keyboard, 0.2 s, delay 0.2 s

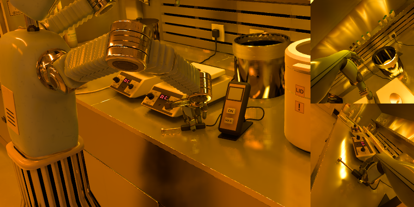R 58 571 1205, 5 100 0, -7 0 100, 12, tips 16 74 126, 25 103 127, 6 103 127, -11 102 121, -28 102 106. L 105 216 1473, 0 100 0, -80 0 -60, 108, tips 16 -23 126, 25 -155 127, 6 -155 127, -11 -156 122, -28 -156 103. Camera 589, -4 37 93, 99 11 0

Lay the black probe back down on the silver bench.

R> a1 r13 z7 thumb 0 -6 2 index 0 6 0 middle 0 5 0 ring 0 4 0 little 0 4 0
